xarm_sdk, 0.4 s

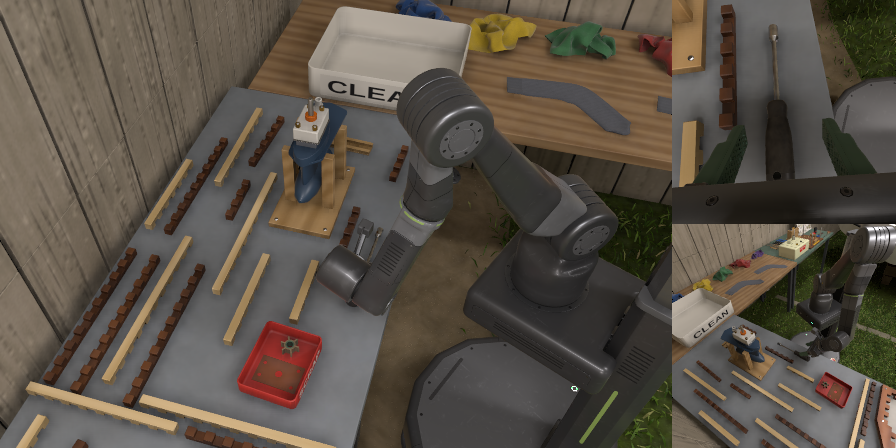R 365 210 78, 24 -60 -77, -93 -37 0, 68. Base. Camera -104 867 1115, 43 -52 -74, -77 -64 0
arm.set_servo_cartesian([364.9, 210.4, 78.1, -180.0, -39.8, -68.4])
arm.set_gripper_position(526)
base.move(0.0, 0.0, 0.0)

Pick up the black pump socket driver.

arm.set_servo_cartesian([364.8, 212.6, 58.8, -180.0, -39.8, -68.4])
